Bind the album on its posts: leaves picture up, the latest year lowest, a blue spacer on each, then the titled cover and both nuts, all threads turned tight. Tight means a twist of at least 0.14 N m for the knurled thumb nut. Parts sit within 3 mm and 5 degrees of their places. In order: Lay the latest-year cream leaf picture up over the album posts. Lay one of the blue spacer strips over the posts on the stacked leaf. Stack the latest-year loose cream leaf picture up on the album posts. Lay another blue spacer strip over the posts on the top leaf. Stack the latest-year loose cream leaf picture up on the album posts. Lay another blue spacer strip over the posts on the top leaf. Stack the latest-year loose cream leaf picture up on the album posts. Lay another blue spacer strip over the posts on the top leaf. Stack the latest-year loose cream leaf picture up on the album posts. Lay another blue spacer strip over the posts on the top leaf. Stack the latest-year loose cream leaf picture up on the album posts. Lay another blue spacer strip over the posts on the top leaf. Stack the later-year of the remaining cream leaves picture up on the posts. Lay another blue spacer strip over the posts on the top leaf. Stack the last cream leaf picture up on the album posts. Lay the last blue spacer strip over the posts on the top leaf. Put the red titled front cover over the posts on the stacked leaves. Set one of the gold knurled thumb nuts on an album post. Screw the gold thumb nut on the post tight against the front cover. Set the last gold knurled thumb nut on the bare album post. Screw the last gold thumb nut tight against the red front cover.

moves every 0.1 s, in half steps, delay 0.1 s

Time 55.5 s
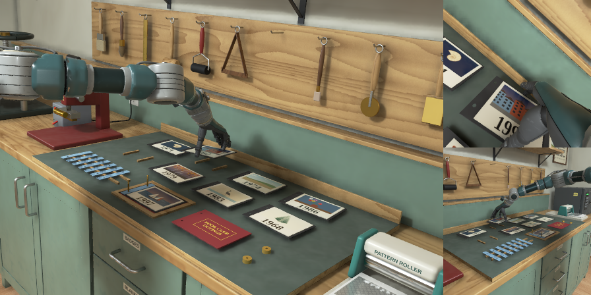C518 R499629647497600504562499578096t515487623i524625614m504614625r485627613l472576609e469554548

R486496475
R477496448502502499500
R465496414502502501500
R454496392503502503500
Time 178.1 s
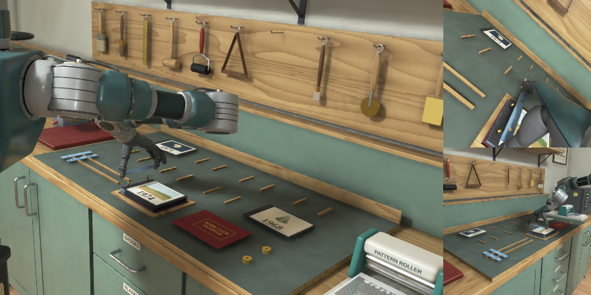C518 R448627586501600506563495577096t516488622i524627613m504614625r485627613l472576609e504565525

R485522504496500495500
R483526505496500495500
R488522503
R496514499
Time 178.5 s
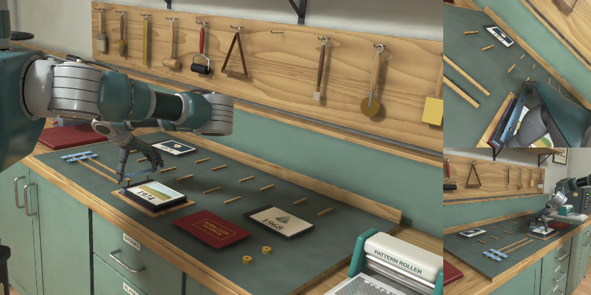C518 R446631587504600504563495577096t516488622i524627613m504614625r485627613l472576609e501568528

R499510496
R501506498500500500500
R503506497
R499506498
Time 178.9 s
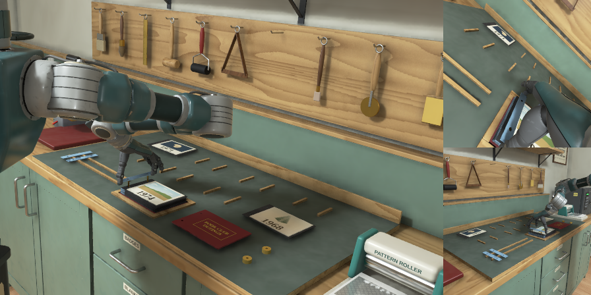C518 R447633587504600504563495577096t516488622i524627613m504614625r485627613l472576609e501569528

R498508499e499496502
R498512499
R498516499
R497520497
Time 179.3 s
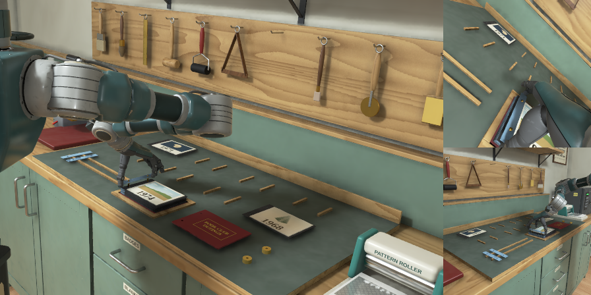C518 R447636587504600504563495577096t516488622i524627613m504614625r485627613l472576609e501569528

R498518499
hold
hold
hold
